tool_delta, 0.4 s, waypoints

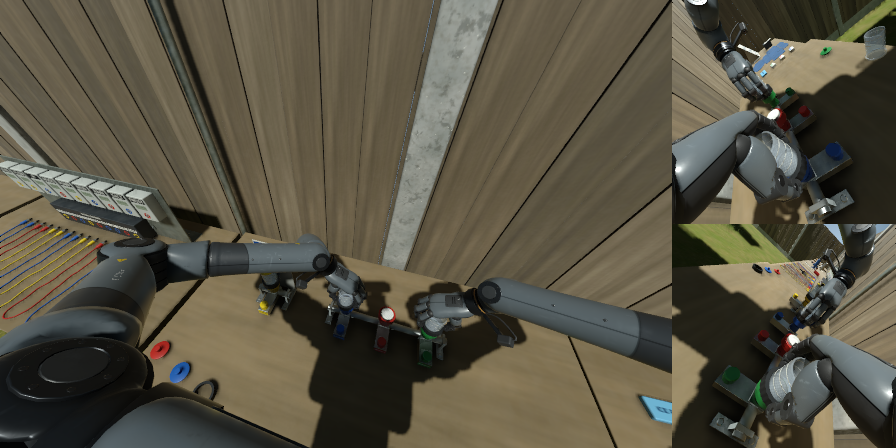R 282 652 275, 1 100 2, -95 0 30, 53, tips 17 13 123, 27 82 124, 6 82 125, -15 76 121. L 29 655 352, 1 100 -1, -96 1 27, 53, tips 17 -13 123, 27 -81 125, 6 -83 124, -15 -76 121. Base. Camera 777, 0 68 73, 100 0 0

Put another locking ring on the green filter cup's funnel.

R500500505500500500485t502516498i499489499m500495499r500501500 L500500500500500500485t501485498i499509499m500508499r500500500 B500500500
